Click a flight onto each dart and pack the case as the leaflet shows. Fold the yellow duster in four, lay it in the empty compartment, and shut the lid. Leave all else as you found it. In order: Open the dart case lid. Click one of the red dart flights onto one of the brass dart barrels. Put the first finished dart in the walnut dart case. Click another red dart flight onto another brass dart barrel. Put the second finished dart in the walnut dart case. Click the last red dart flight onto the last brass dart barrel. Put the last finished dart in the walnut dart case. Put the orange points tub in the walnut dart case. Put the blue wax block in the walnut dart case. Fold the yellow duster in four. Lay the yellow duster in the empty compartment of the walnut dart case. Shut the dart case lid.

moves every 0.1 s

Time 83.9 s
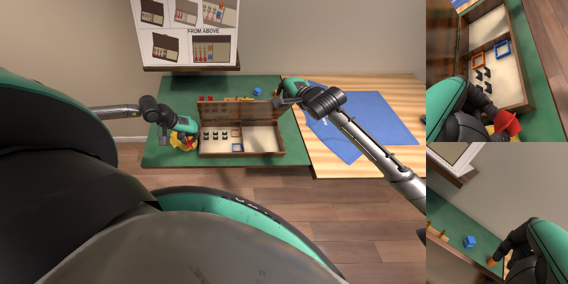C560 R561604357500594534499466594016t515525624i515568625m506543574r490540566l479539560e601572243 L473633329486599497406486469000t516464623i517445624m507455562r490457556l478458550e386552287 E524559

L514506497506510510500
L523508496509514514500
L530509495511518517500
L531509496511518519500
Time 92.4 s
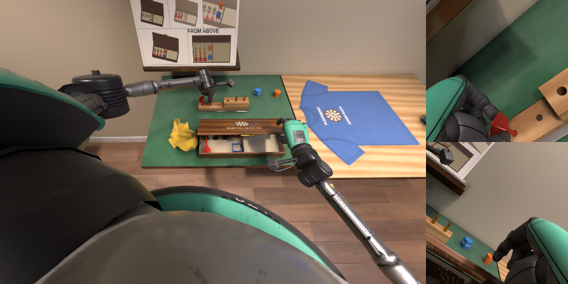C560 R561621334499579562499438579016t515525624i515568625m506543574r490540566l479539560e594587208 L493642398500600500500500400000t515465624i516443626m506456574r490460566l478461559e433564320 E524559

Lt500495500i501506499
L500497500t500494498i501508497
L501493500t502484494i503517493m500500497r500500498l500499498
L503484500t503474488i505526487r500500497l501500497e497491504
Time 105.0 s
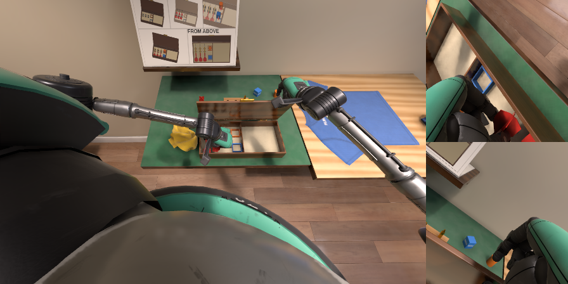C560 R561605357500594534498466594016t515525625i515568625m506543574r490540566l479539560e601571243 L501646331470590531405469499000t516464624i516445624m507455563r490457556l478458551e415562314 E524559

Rt500501500 L500514500
L500508500e503501502
hold
hold
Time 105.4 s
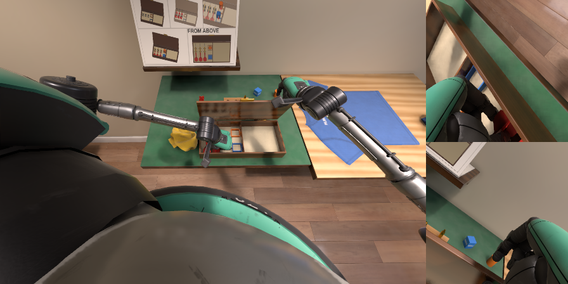C560 R561604357500594534498466594016t515525625i515568625m506543574r490540566l479539560e601571243 L501650331470590531405469499000t516464624i516445624m507455563r490457556l478458551e417563314 E524559

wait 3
L500500500t501486495i502512495
Lt501500500i500501500
L501501500t500501500i500499500
L501501501t500501500i500499500
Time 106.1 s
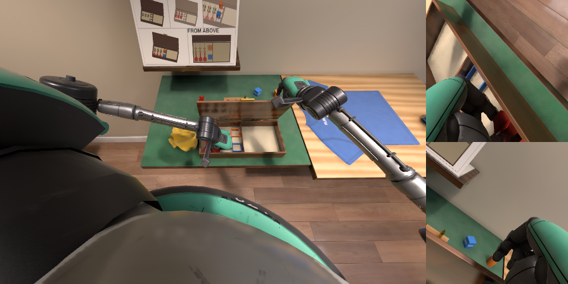C560 R561604357500594534498466594016t515525625i515568625m506543574r490540566l479539560e601571243 L501650332470590531405469499002t516466624i516444625m507455563r490457556l478458551e417563314 E524559

Lt500501500i500499500
Rt500501499 L500500501t500502500i500498500
L501500504t500509500i499490500m500501504r500502504l501502502
L501499508t500511500i499488500r500501504l500501503
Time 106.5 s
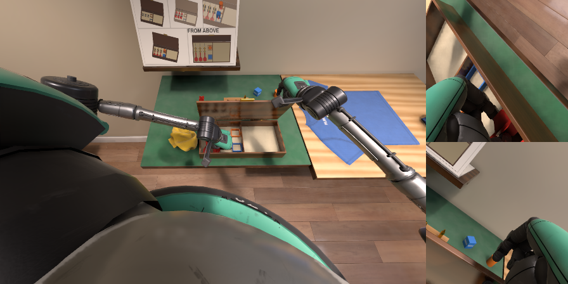C560 R561604357500594534498466594016t515525624i515568625m506543574r490540566l479539560e601571243 L501650332470590532405469499007t516470624i516440625m507455564r490458557l478458551e417563314 E524559

L502494509t499506500i499491500m500501508r500502507l501502506
Rt500501500 L504488508m500500505l500501504
L506480505m500499504r500500503
L504473503500498500500m500500502r500500502l500500502
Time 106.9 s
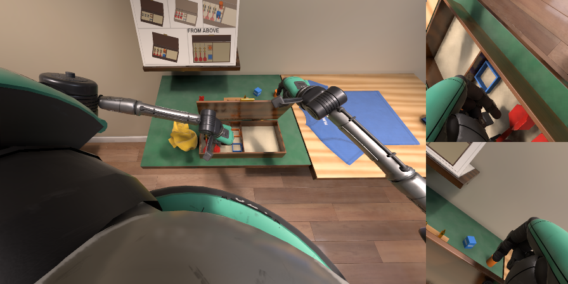C560 R561604357500594534498466594016t515525624i515568625m506543574r490540566l479539560e601571243 L503646336470590532405469498018t515476624i515431625m507456571r490459563l478460557e418561316 E524559

L487471502500489497500m499500502r500500502
L469472504500479494500m499500502
Rt500501501 L455477506500474492500m500500502r500500502l500500501
L449481508500472491500
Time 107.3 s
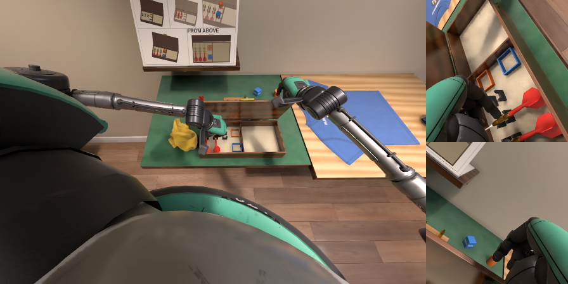C560 R561604357500594534498466594016t515525624i515568625m506543574r490540566l479539560e601571243 L492634337470592524406476474017t515476624i515430625m506456573r490459565l478460558e405554311 E524559

L447485509500471490500
L448486511500470491500l501501501
L453486515500471491500
R500500498501500500500 L460487520500471491500
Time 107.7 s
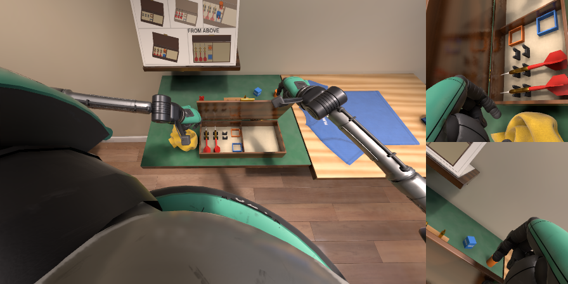C560 R561604357500594534498466594016t515525625i515568625m506543574r490540566l479539560e602571243 L471628341476596512423489437017t515476624i515430625m507456574r490459566l479461560e390542299 E524559

R500504490504500500500t500501499e504502487 L471490530499471491500
R501510480507500500500t500500499 L484492541500472492500
R501516470511500501500 L502494550500474493500
R501521463514500501500t500499500 L516497555500477493500
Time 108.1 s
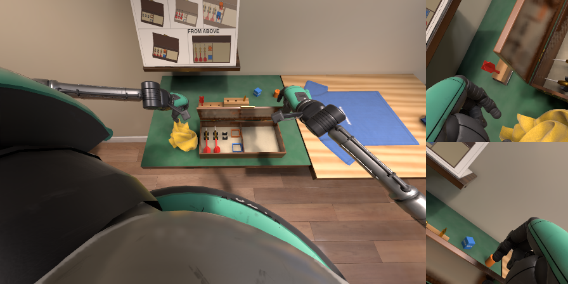C560 R561608350500590543499457590015t515526624i515568625m506543574r490540566l479539560e603575232 L464625357485599504454496411017t515476624i515430625m507456574r490459566l479461560e390541300 E524559

R501526463514500501500 L523498556500480494500e530523529
R501528467513500500500 L525499556500481494500
R500525475510500500500 L527499557501482494500
R500518482507500500500 L526501555501482495500
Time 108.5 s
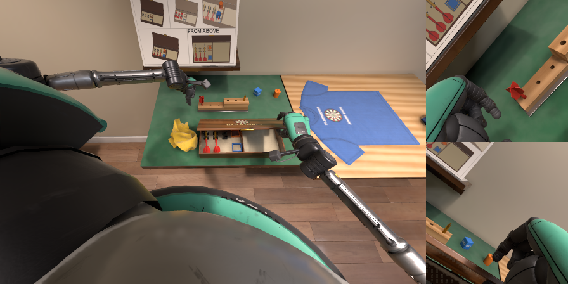C560 R561618337499581559499441581017t515524624i515568625m506543574r490540566l479539560e597584212 L474624382495600500482499402017t515476624i515430625m507456574r490459566l479461560e404551312 E524559

R500510491 L523506547501485496500
Rt500502500 L519512537501488496500
L511517522501493498500
L504517508
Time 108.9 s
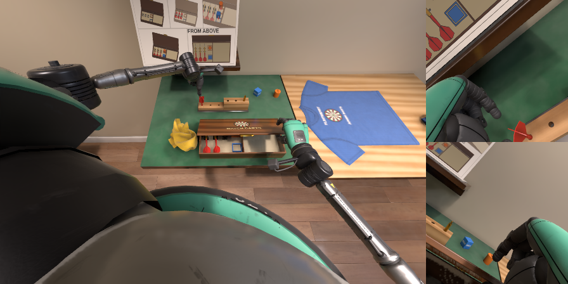C560 R561621334499579561499439579017t515524625i515568625m506543574r490540566l479539560e594586208 L481628398500600500500500400017t515476624i515430625m507456574r490459566l479461560e419558318 E524559

Rt500503500 L501512500
hold
hold
Rt500503499
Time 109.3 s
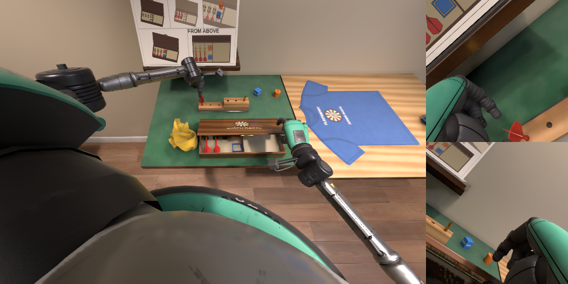C560 R561621334499579561499439579016t515525625i515568625m506543574r490540566l479539560e595586208 L481631398500600500500500400017t515476624i515430625m507456574r490459566l479461560e420559318 E524559

L500501500t500498500
L500509499t500496500i500503500
L501517499
L501521499t500497500i500503500
